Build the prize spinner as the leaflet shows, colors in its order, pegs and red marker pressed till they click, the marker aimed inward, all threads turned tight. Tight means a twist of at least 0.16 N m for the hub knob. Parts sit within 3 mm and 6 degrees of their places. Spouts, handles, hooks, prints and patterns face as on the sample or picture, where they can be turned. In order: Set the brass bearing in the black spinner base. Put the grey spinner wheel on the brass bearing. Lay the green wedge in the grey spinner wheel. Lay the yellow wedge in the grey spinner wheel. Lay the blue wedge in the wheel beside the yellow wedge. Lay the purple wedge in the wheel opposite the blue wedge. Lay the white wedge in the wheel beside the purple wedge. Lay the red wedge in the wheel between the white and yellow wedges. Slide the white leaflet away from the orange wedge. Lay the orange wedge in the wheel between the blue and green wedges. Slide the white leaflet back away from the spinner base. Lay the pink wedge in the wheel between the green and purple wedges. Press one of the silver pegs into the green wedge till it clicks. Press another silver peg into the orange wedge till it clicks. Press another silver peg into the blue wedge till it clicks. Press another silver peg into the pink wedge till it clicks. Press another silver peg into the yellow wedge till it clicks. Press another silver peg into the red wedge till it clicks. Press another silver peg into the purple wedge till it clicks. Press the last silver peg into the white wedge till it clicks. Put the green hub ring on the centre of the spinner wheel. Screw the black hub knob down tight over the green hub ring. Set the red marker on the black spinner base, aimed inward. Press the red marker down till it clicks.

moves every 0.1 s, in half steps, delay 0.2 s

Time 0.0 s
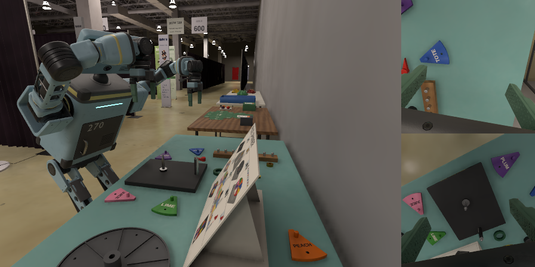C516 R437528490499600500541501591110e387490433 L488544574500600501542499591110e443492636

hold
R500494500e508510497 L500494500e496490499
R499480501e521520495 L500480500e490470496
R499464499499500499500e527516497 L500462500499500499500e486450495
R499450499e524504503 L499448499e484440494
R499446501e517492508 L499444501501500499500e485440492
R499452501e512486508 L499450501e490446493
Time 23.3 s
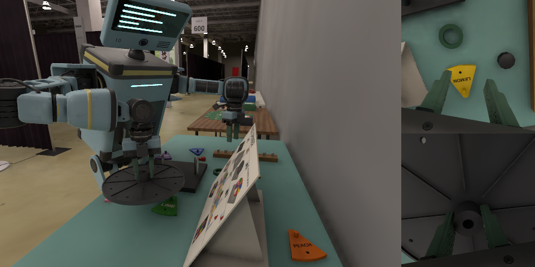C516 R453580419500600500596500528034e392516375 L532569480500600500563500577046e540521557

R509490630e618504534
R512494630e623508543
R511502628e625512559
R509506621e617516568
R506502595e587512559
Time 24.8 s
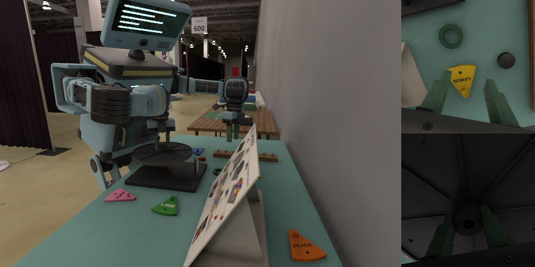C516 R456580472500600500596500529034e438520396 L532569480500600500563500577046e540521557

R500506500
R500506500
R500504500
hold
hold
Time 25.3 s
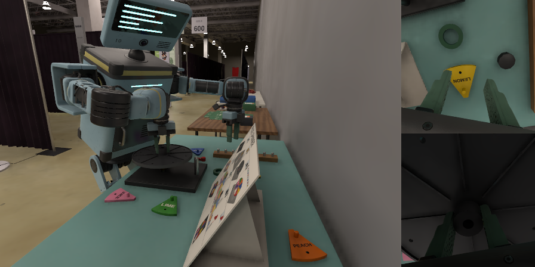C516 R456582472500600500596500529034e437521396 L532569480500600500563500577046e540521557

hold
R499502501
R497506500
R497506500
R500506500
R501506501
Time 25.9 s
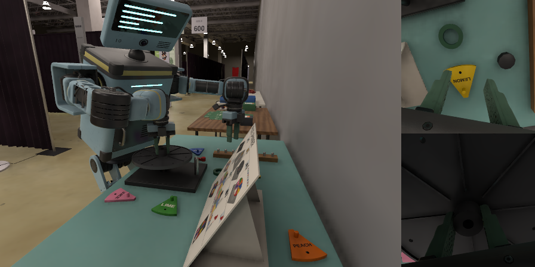C516 R456583472500600500596500529034e437522396 L532569480500600500563500577046e540521557

R500506500
R500504500
hold
hold
hold
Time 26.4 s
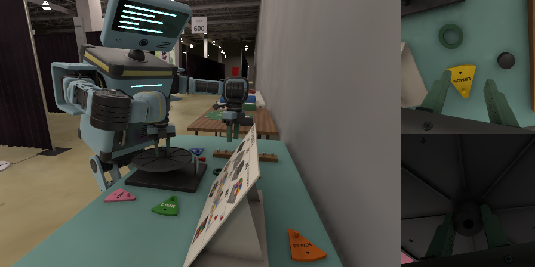C516 R456585472500600500596500529034e437524397 L532569480500600500563500577046e540521557

R500504500
R500510500
R500522500
R500530500
R500530500
R500524500
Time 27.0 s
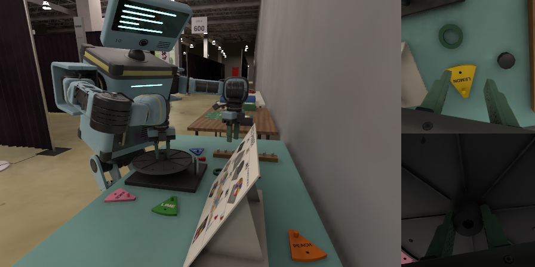C516 R456590472500600500596500529034e437527397 L532569480500600500563500577046e540521557

R500514500
hold
hold
R500498500
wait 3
R500500500500500500516
hold
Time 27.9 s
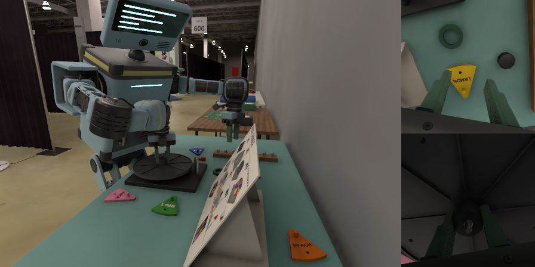C516 R456594472500600500596500529034e437529397 L532569480500600500563500577046e540521557

hold
hold
R500500497
R502502491
R507500474500498500482
R518496441500490500500
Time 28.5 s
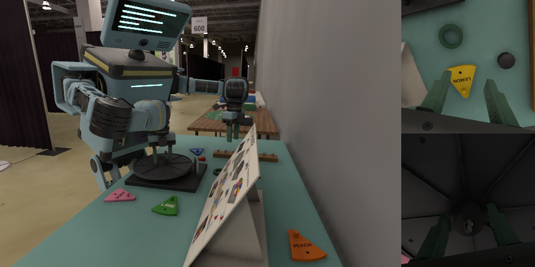C516 R456594472500600500596500529050e436529397 L532569480500600500563500577046e540521557

R527492411500478500500
R531490394500462500500
R532492386500450500500
R534496385500444500500
R532504386500444500500
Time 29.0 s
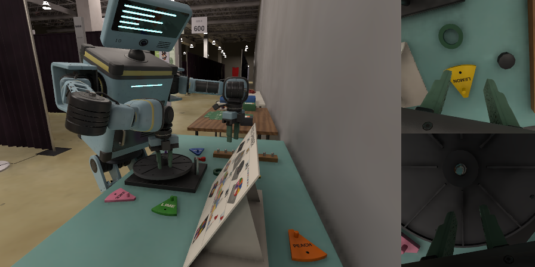C516 R463592451500600500587500548032e420521385 L532569480500600500563500577046e540521557

R533516389499450499500
R529522402497462500500e468496487
R520520430499478501500e484496494
R513514455
R506508481
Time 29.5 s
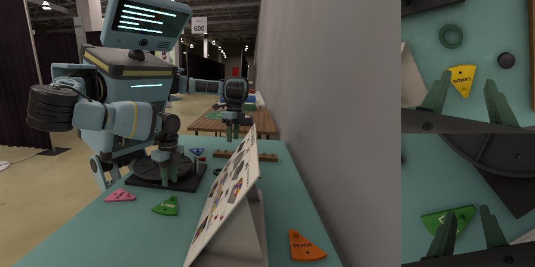C516 R471595422500600500560500580032e409519380 L532569480500600500563500577046e540521557

hold
hold
hold
hold
R500512500
R500526500
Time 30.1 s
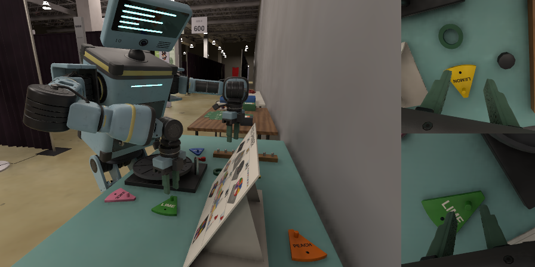C516 R473597419500600500558500581032e409519379 L532569480500600500563500577046e540521557

R500536500
R500538500
R500528500
R500514500
R501504501
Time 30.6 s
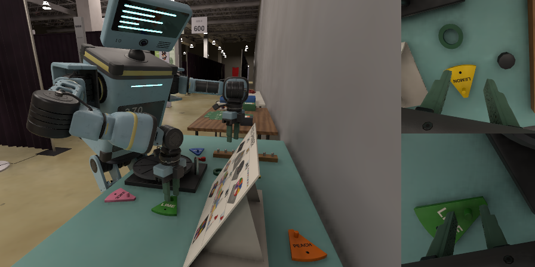C516 R473605419499600500558500581032e410524380 L532569480500600500563500577046e540521557

hold
hold
R500500500499500499468
hold
hold
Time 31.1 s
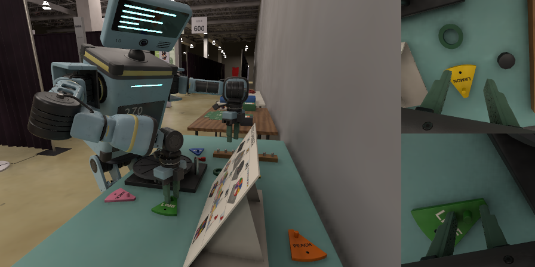C516 R473606419500600500558500581024e410524380 L532569480500600500563500577046e540521557

hold
R500498500
R500488500
R500478500
R500466500
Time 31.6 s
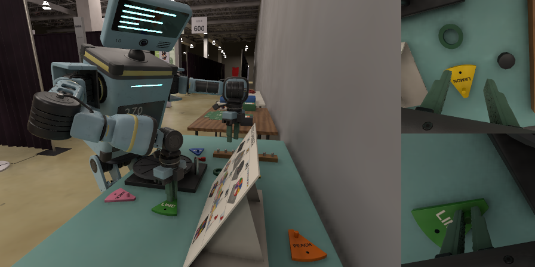C516 R473605419500600500558500581010e410523380 L532569480500600500563500577046e540521557

R500458500
R500472500
hold
R500500500
hold
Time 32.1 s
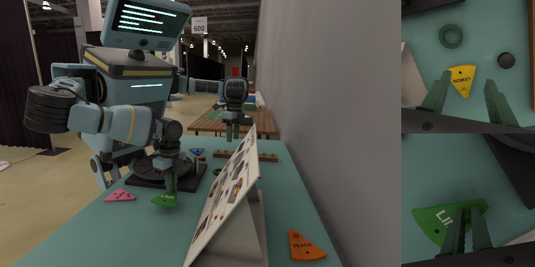C516 R473598419500600500558500581010e409520380 L532569480500600500563500577046e540521557

R500496503
R498486514
R496474529500504500500
R490458547503530500500e511478502
R488446562503558500500
R488450564503572500500
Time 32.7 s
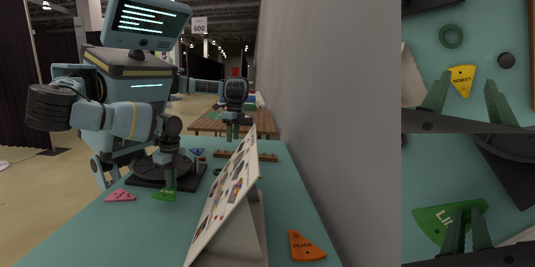C516 R471592425500600500566500575010e411517380 L532569480500600500563500577046e540521557

R488458562501578501500
R487468559501584501500
R490472559503584500500e529492513
R490480556504582501500e528494514
R490486556504582501500e531498517
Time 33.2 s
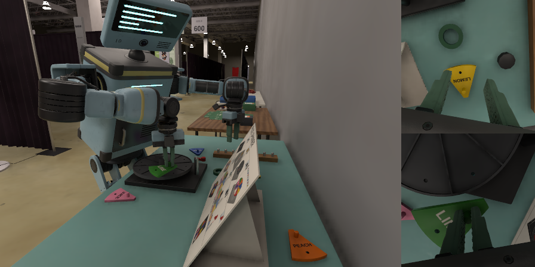C516 R468581442501600501599499512010e417514382 L532569480500600500563500577046e540521557

R489492557501584501500
R489496557501584501500
R490496556504584501500
R490498556504584501500
R490496556503582503500e540506528
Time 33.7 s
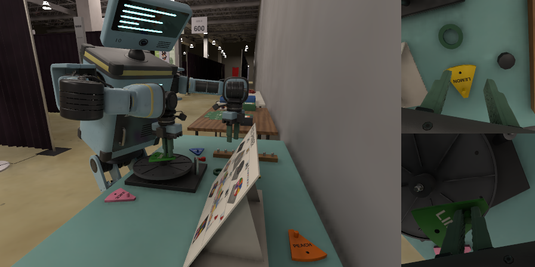C516 R465579457501600503579501439010e426516388 L532569480500600500563500577046e540521557

R489494557503584503500e543502530
R487490559503584503500
R488488562503584503500
R489490563503582503500
R488500564504582504500
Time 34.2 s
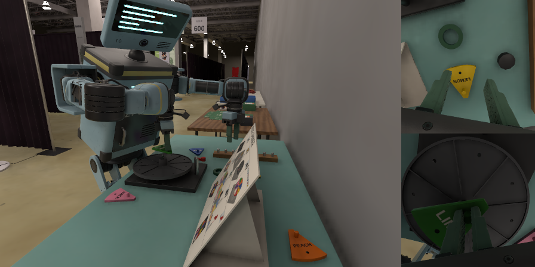C516 R461576473501600504513504401010e438518396 L532569480500600500563500577046e540521557

R490530556503582506500
R494558540502574504500e521544530
R495562520501548501500
R497548506
R499528499
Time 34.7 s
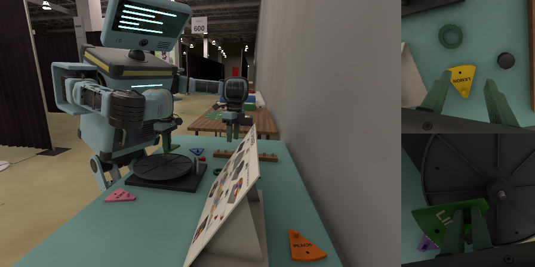C516 R459585485501600505450505414010e445527406 L532569480500600500563500577046e540521557

hold
hold
hold
R500506500
R501514499
R501516499501502501500
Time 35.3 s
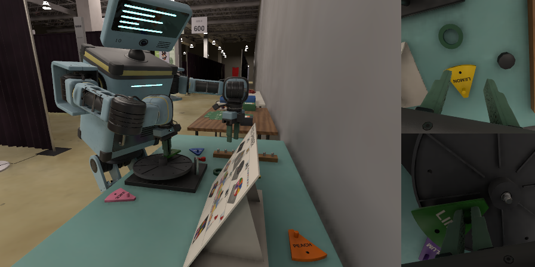C516 R459589485501600505449505414010e445529406 L532569480500600500563500577046e540521557

R500512500
R499508499500500500500
R498504496
R498502493
R498500493499500501500
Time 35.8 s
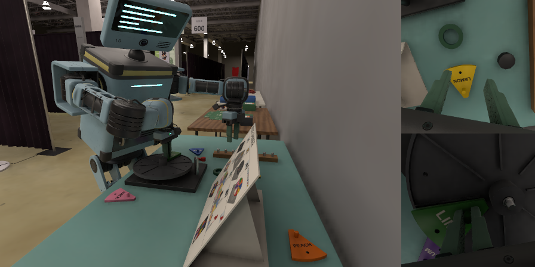C516 R459592484501600506448505415010e444531405 L532569480500600500563500577046e540521557

R500502497496500502500
R500502500493500502500
R500502503493500502500
R500502503494500500500
R501502501
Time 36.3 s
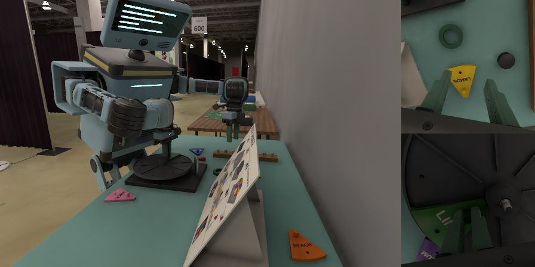C516 R459593484500600501448501414010e445530407 L532569480500600500563500577046e540521557

R501502501500500500500
hold
R500500500
R500500500500500500512 L503502500500500500486
L512514492
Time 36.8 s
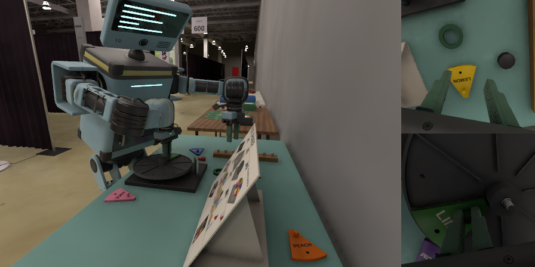C516 R459593484499600500448500414010e446530408 L532569480500600500563500577046e540521557

L526532483500498500500
R500494500 L547556469500486500500
R501482499500500500510 L564574458501474499500
R500452497 L573582452501470499500
R498422493e502450489 L571580454499470499500
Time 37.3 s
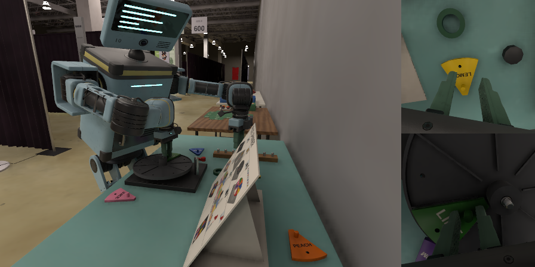C516 R459591484499600500448500414033e446529408 L542580474500600500555500583032e539526551

R494410471e486438468 L553562465499480499500
R489416444 L534542477
R482446416 L519520488500498497500
R478482396500500500500 L507506495
R476500387
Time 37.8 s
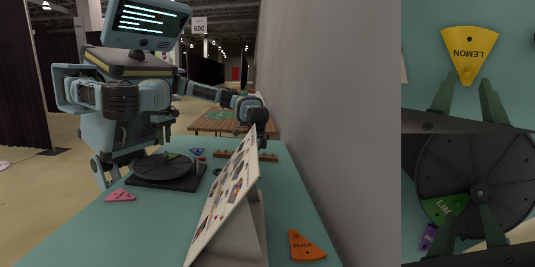C516 R457571473500600500448500414032e438516397 L554595465500600500542500591032e536532540

R476502384
R476500384
R477498385e373488453
R477496385e374486464
R477496385e380490478
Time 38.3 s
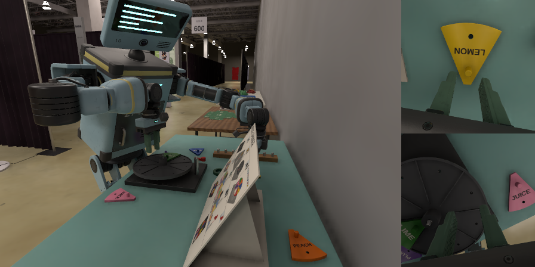C516 R451571441500600501448500414032e405515378 L554595465501600500542500591032e536532540

R476496384
R476494387
R476498389
R479498395
R483498417
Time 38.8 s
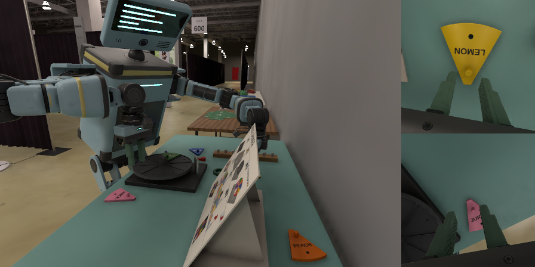C516 R445570410500600501448501415032e375514375 L554595465501600500542500591032e536532540

R489500450
R496500475
hold
hold
hold
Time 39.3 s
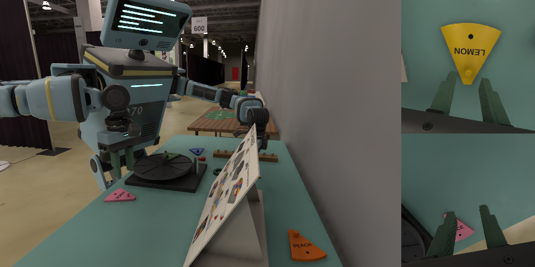C516 R442570397500600501448500415032e367514376 L554595465501600500542500591032e536532540

hold
L500514500
R500500500 L500528500500502500500
L500538500
L500538500
L499528501
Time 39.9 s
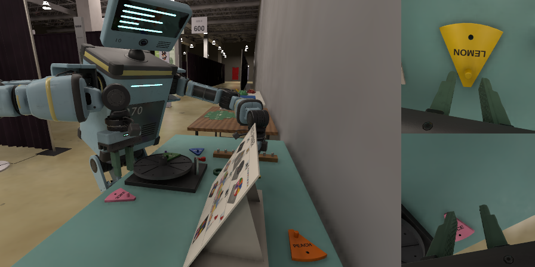C516 R443570397500600500448500414032e367514376 L554598465501600500543500590032e535534539

L500514500
hold
hold
L500500500500500500468
hold
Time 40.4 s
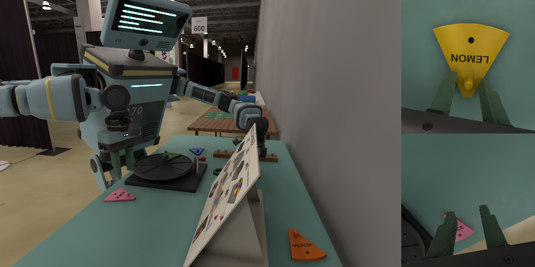C516 R443570397500600500448500415032e367514376 L554604465501600500543500590032e534537539

hold
hold
hold
hold
L500498500
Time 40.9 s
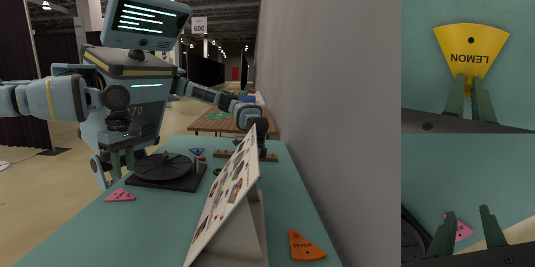C516 R442570397500600500448500415032e367514376 L554604465501600500543499590011e534537539

L500490500e506488503
Re500494500 L500478500e507482504
L500464500
L500456500
L500472500
hold
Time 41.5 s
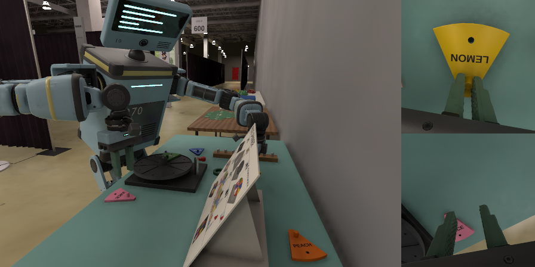C516 R442570397500600500448500415032e367513376 L554597465501600500543499590011e536533540

hold
hold
L482494508
L458488516499506501500
L435482525499534501500
L418476531500562500500
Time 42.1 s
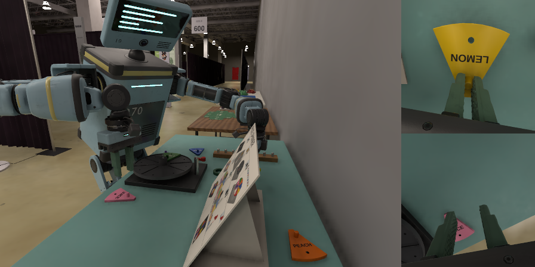C516 R443570397500600500448500415032e367513376 L552595466501600500544500590011e537532543

L416472527500580500500e509482532
L422472521500586500500e507480519
L428474514500586500500e505482510
L434474508500586500500e503484500
L438474503500586500500e501484493
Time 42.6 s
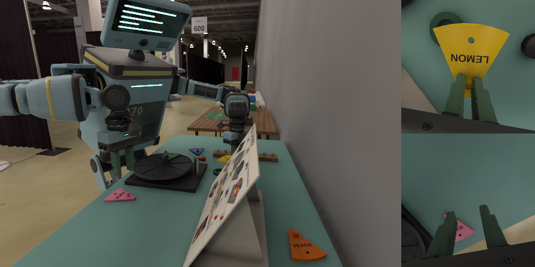C516 R442570397500600500448500415032e367513376 L531588473501600499589499546011e539528550

L439474499500586497500e501484487
L440472495500586497500e500484482
L443472492501584499500e500484476
L447472490501584499500e499482475
L447472487500586497500e496482469
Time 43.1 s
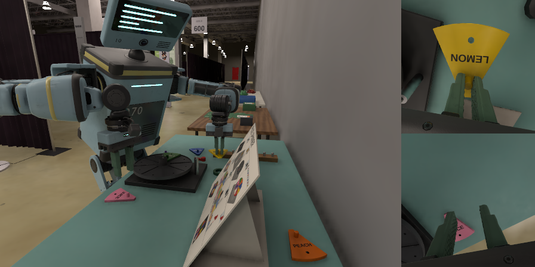C516 R442570397500600500448500415032e368513376 L515581473502600498594497467011e539524546

L447472484499586499500e496482469
L444476484500586497500
L444478484500586497500
L444482484500586497500
L441488485500586497500
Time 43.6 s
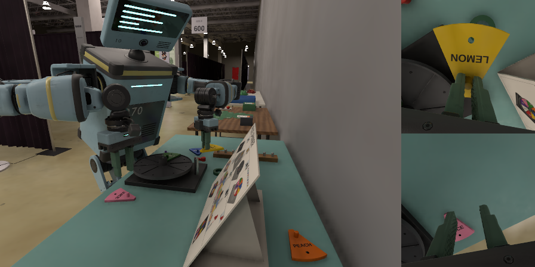C516 R443570397500600500448500415032e368513376 L500574469503600497541496409011e537519536

L438492482501586496500e483486450
L435500482501586496500
L434508484501584496500
L433518485500584497500
L428528484500586497500
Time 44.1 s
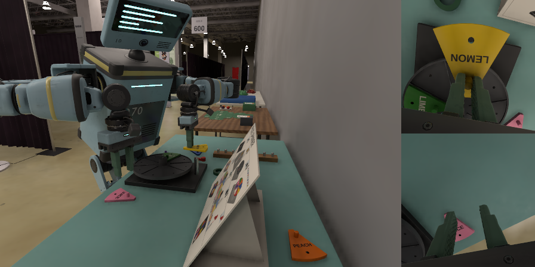C516 R442570397500600500448500415032e368513376 L483572465504600497462498408011e532518523

L428542484501584496500
L431554484501578496500e462518447
L456554490500550497500
L481546497500518500500
L494528500
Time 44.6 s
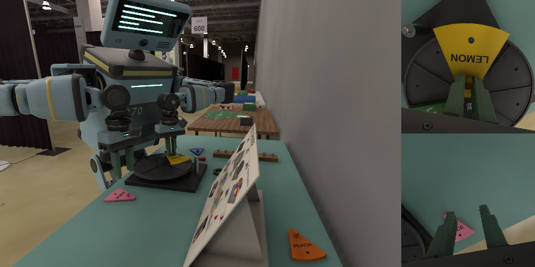C516 R442570397500600500448500415032e367513376 L465583460505600496409502459011e523522509

hold
L500500500
hold
L501502501
L501508501
L499514501
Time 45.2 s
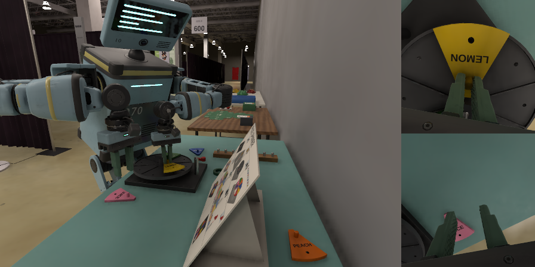C516 R442570397500600500448500415032e367513376 L464588460504600496408502462011e522525509

L499514501
L500510500
L499508501
L499504504
L496502507500502500500
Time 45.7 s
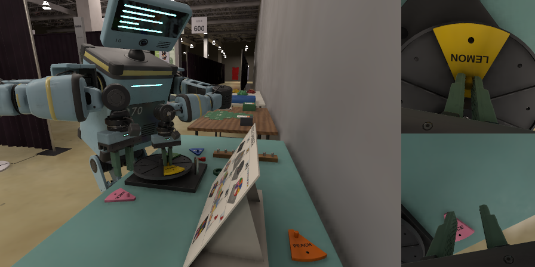C516 R442570397500600500448500415032e367513376 L464591460504600496408502462011e522527509

hold
L497502503503500503500
L499504501507500504500
L500504500507500504500
L501504499
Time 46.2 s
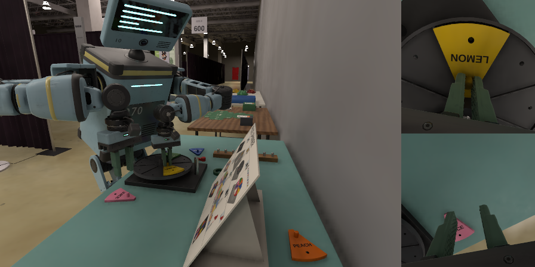C516 R443570397500600500448500415032e367513376 L463591461503600497407502462011e522527509

hold
hold
L500500500
hold
hold
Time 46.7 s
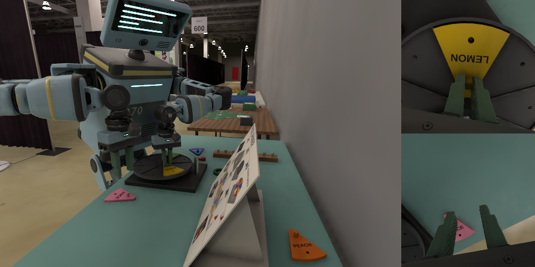C516 R442570397500600500448500415032e367513376 L463592461502600500407501462011e522527509

hold
R478498518 L500500500500500500511
R459498533499500499500
R467498524 L500496500
L501486499500500500510
R500500500 L504460498
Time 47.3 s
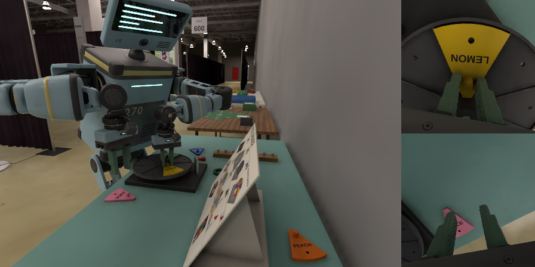C516 R437569401500600500448500414032e363513377 L463592461502600500407501462022e522527509

L510434501
L530418506501500501500
L553418513
L579438520500500503500
L595464523
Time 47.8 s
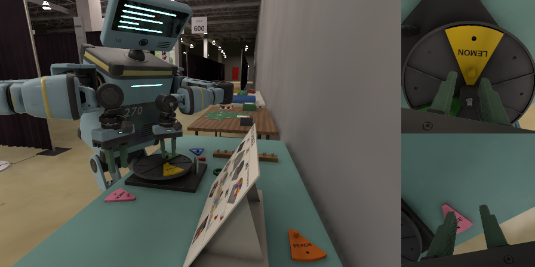C516 R436569402500600500448500415032e362513377 L467576462501600500407501462032e527518514

L602486525
L597496523
L575502519e521494557
L546500512
L523500504
